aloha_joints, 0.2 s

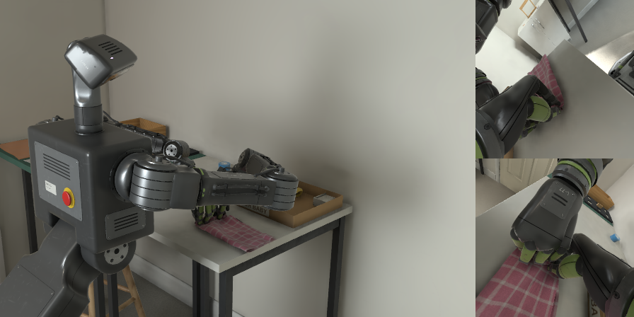R joints 78 19 -88 79 106 -55 -35, 473 50 18, -11 3 -99, 4 100 3, 0, tips 15 38 125, 19 55 126, 4 50 127, -13 47 122, -28 49 109. L joints 80 44 -94 110 96 -46 -33, 403 53 16, 6 -4 -100, 2 100 -3, 0, tips 11 -36 125, 18 -50 125, 5 -49 125, -13 -48 122, -28 -49 109. Torso joints 301. Base. Camera -679 -1190 753, 67 67 -31, 71 -70 2
[1.388, 0.760, -1.643, 1.922, 1.671, -0.801, -0.573, 0.00, 0.011, -0.036, 0.125, 0.018, -0.050, 0.125, 0.005, -0.049, 0.125, -0.013, -0.048, 0.122, -0.028, -0.049, 0.109, 1.356, 0.331, -1.537, 1.371, 1.841, -0.968, -0.618, 0.00, 0.015, 0.038, 0.125, 0.019, 0.055, 0.126, 0.004, 0.050, 0.127, -0.013, 0.047, 0.122, -0.028, 0.049, 0.109, 0.301, 0.000, 0.000, 0.000]

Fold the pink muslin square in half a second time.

[1.393, 0.763, -1.639, 1.928, 1.675, -0.807, -0.568, 0.00, 0.017, -0.062, 0.115, 0.019, -0.035, 0.120, 0.005, -0.044, 0.123, -0.013, -0.048, 0.122, -0.028, -0.049, 0.109, 1.365, 0.331, -1.544, 1.374, 1.847, -0.968, -0.613, 0.00, 0.018, 0.065, 0.115, 0.020, 0.040, 0.121, 0.005, 0.041, 0.122, -0.013, 0.048, 0.122, -0.028, 0.049, 0.109, 0.301, 0.000, 0.000, 0.000]
